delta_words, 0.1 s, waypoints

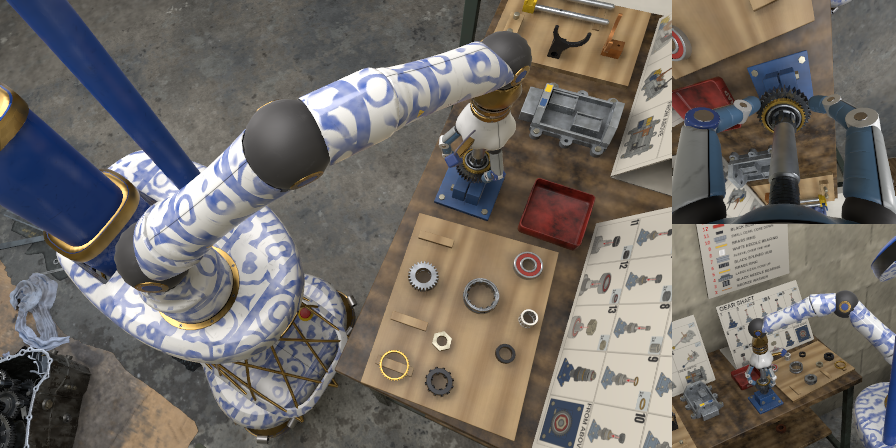R 148 799 463, -1 100 -1, -34 0 94, 62, tips 0 -39 146, 34 20 147, -34 20 146. Base. Camera 919, -12 91 40, 99 13 0

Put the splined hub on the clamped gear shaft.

R up 40 tipaway 0 close 1t500500500i499500500m500500500 B500500500
